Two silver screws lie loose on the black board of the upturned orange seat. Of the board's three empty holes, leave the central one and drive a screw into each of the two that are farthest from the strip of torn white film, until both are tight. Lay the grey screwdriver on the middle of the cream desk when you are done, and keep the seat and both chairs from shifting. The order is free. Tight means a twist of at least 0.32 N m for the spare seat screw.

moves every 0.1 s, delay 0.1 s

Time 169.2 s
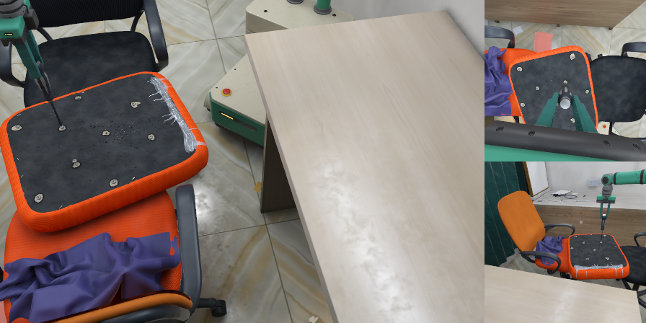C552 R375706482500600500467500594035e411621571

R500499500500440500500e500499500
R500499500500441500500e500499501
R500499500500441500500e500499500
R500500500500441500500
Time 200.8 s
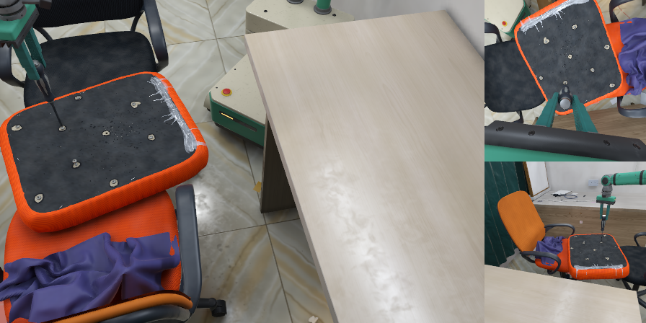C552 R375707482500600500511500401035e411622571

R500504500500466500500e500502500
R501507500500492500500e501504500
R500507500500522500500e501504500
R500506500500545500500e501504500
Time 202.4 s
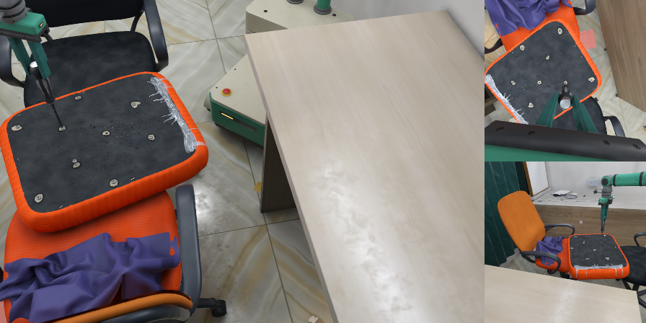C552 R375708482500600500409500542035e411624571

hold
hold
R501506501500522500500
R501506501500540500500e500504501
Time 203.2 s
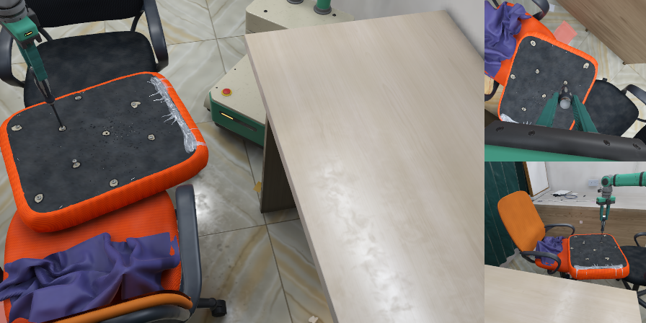C552 R375708482500600500434500575035e411624571

hold
R500506500500504500500
R500506500500513500500
R500506500500521500500
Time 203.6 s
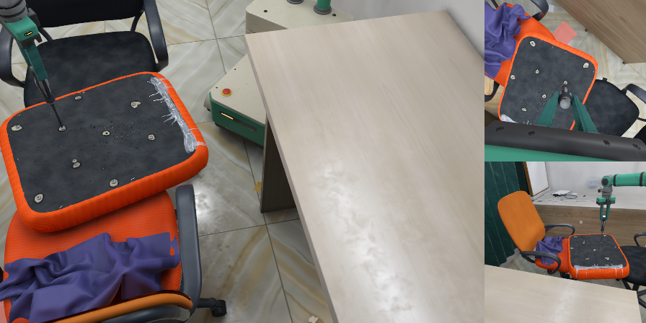C552 R375708482500600500435500576035e411624571

R501506501500516499500
hold
R501506500500503500500
R500506500500503500500
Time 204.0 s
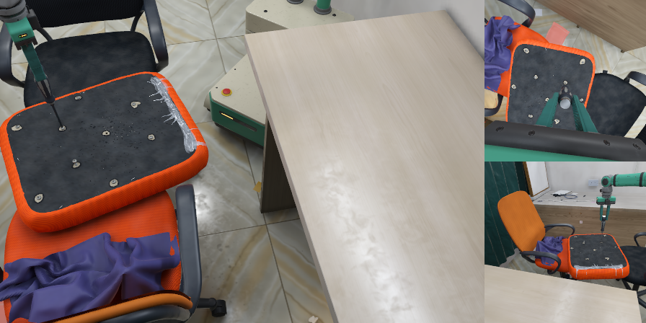C552 R375708482500600500450500586035e411625571

hold
R500506501500502500500
R501504500500497500500
R500501500500492500500
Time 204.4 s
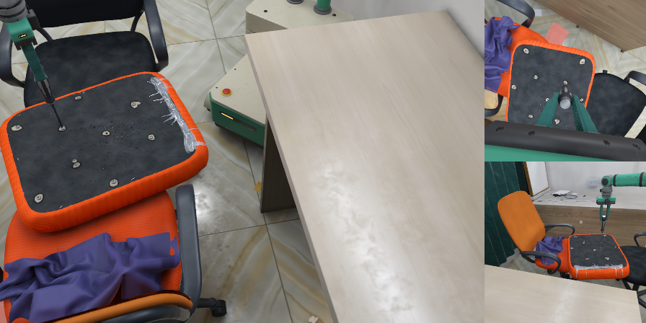C552 R375708482500600500449500586035e411625571

R500495500500485500500e499495500
R500488500500477500500e499490500
R501481498500465500500e499488499
R503479495500454500500e500488497
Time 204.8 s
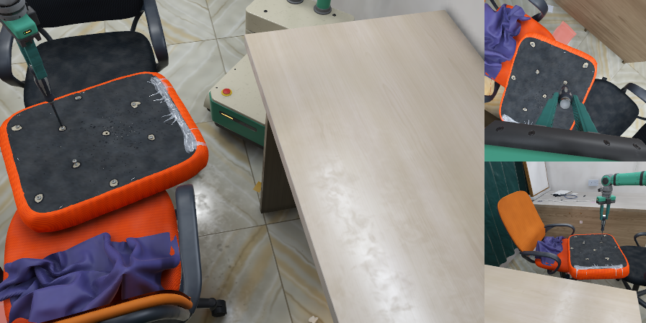C552 R375705482500600500426500568035e410622571

R507484489500449500500e503491491
R510492483500448501500e506495485
R512497479500447501500e508498482
R513499478500447501500e509499481
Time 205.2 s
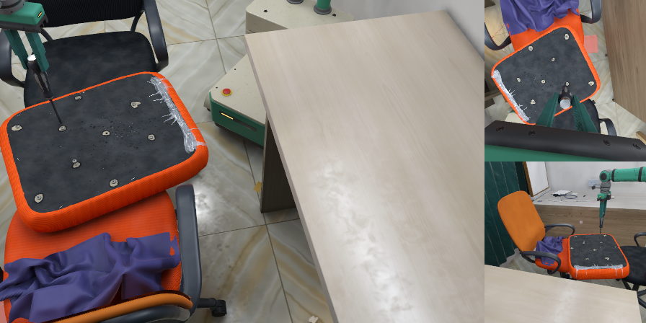C552 R379700476500600500400500498035e413619566

R512500477500448501500e510499481
R512499477499448501500e510499481
R513499478499448501500e510500482
R513499478500447502500e511500481
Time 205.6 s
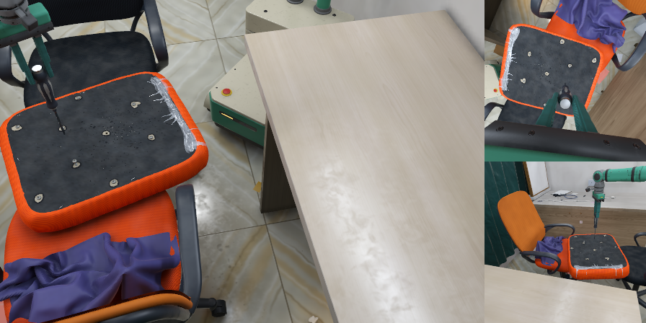C552 R383700468499600499424499435035e416619559

R513500478500447502500e513500480
R513499478500448502500e513500480
R512499478500448502500e514500480
R512500478500447502500e515500480
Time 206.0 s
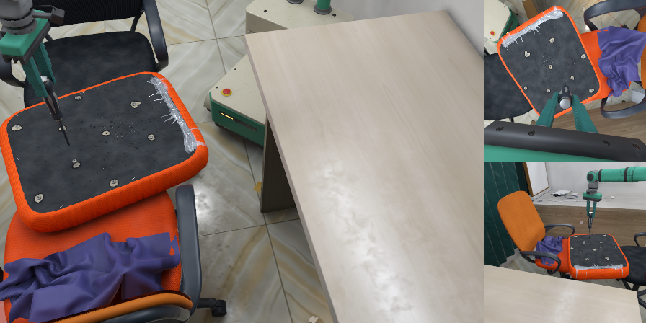C552 R390700457498600498503498400035e423619548

R509501483500447502500e512501484
R506502489500450501500e508501490
R503503495500460501500e504501495
R501503499500471501500
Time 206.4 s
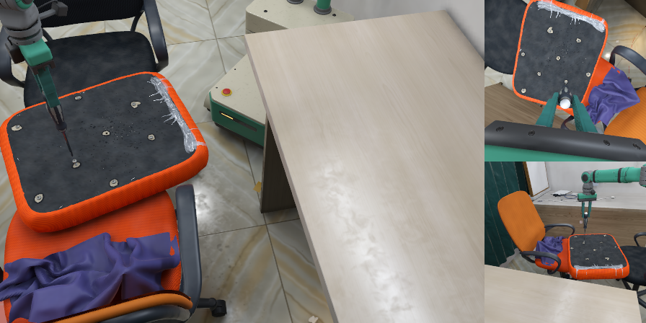C552 R393700450498600497571499429035e427620543

R500501500500484501500
R500500500
hold
hold
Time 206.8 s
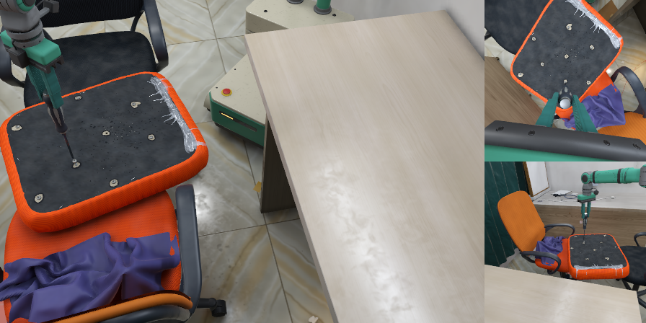C552 R393701450498600497583500445035e427620544

R500503500
R500507500
R500507500
R500505500
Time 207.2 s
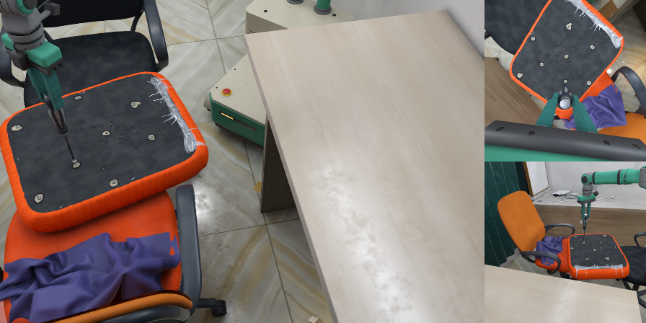C552 R393703450498600497583500445035e427621543

R500504500
R500504500500504500500
R500502500500524499500
R500502500499546498500e502500498
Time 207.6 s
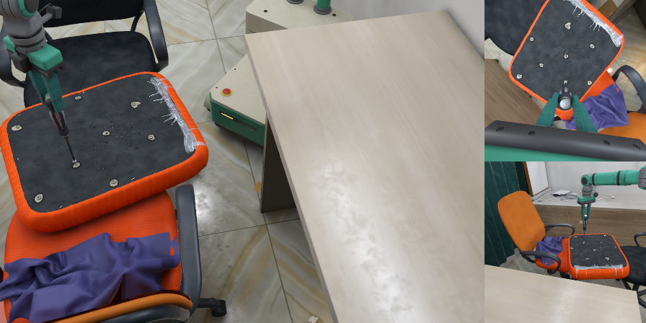C552 R393705450497600497579500439035e428622543

R500502500499557498500e501500499
R500502500499559498500e500501500
R500502500499560498500e500501500
R500502500498560498500e500501500
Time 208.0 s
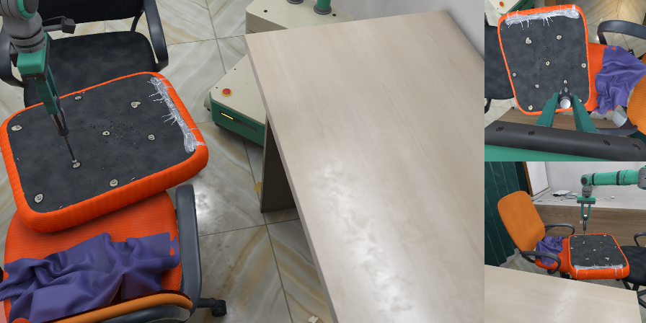C552 R393705450498600497509497400035e428622542

R500502500499560498500e500502500
R500502500499559498500e500502500
R500502501498559498500e500502500
R500502501498560498500e500501500
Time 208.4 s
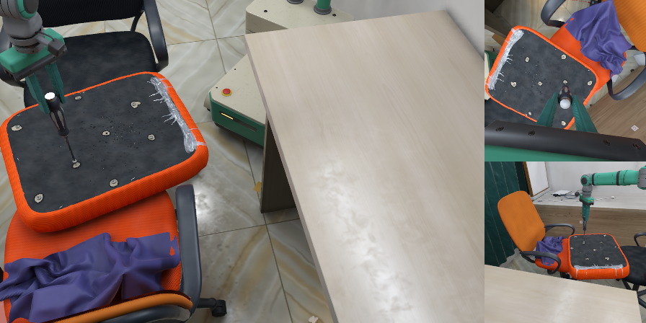C552 R393705450498600497428496430035e429622542

R500502501499560498500e501501500
R500502500499560498500e501502499
R500502501499560498500e501502499
R500502501499560498500e501502500
